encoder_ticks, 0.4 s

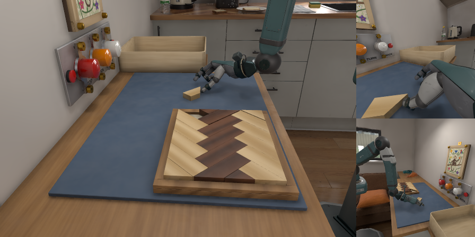R joints 49 48 127 -62 55, 455 -397 30, 77 -13 -63, -1 -98 18, 40, tips 15 9 125, 15 84 126, 6 43 74. Torso joints 578. Base. Camera 773 446 382, -24 -85 -48, -96 28 -2
2604,2598,3488,1345,2678,40,15,9,125,15,84,126,6,43,74,578,0,0,2048

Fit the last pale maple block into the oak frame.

2605,2600,3465,1365,2677,40,15,9,125,15,84,126,6,43,74,578,0,0,2048
